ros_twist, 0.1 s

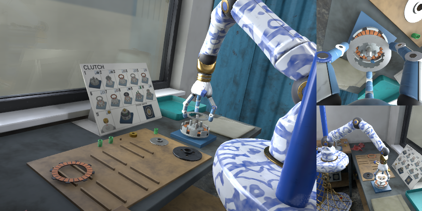R 596 -25 112, 1 -1 -100, 81 58 0, 103, tips 0 -61 146, 52 29 146, -50 29 146. Base. Camera -345 534 426, 90 -36 -27, -33 -93 13

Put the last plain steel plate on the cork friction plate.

twist: {linear: {x: 0.001, y: 0.001, z: -0.081}, angular: {x: 0.00, y: 0.00, z: 0.00}}
gripper: {position: 0.088}
thumb: {thumb_x: 0.000, thumb_y: 0.000, thumb_z: 0.000}
index: {index_x: 0.000, index_y: 0.000, index_z: 0.000}
middle: {middle_x: 0.000, middle_y: 0.000, middle_z: 0.000}
cmd_vel: {linear: {x: 0.000, y: 0.000}, angular: {z: 0.00}}
